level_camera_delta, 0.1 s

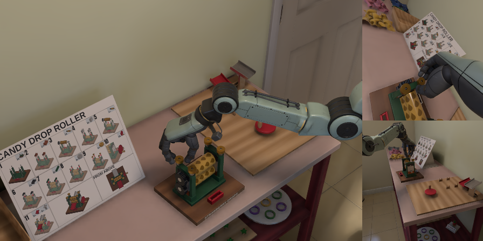R -4 1185 1191, 0 100 0, -99 0 14, 26, tips 19 33 149, 31 79 150, 8 79 150, -13 50 73. Base. Camera 1358, 0 66 75, 100 0 0

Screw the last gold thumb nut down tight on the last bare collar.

R500500501499469500499t500500500i500500500m500500500r500499506 B500500500
